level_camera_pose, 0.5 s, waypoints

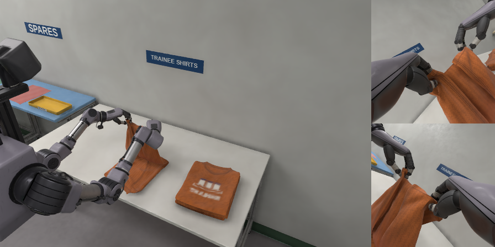R -179 832 1238, -9 77 64, -11 -64 76, 0, tips 15 45 122, 22 60 126, 5 59 125, -11 53 122, -30 54 109. L -322 832 1321, 57 77 29, -68 64 -35, 0, tips 15 -45 121, 22 -60 125, 5 -58 125, -11 -53 122, -30 -55 109. Base. Camera 1900, 1 53 85, 100 -2 0
R455708559491577564489436576000t500500500i500500500m500500500r500500500l500500500 L420708580557577529432564465000t500500500i500500500m500500500r500500500l500500500 B500500500

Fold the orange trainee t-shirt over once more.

Rt503522489i499483493m500491496l500501500 Lt503479489i499516494m500507496 B535500500
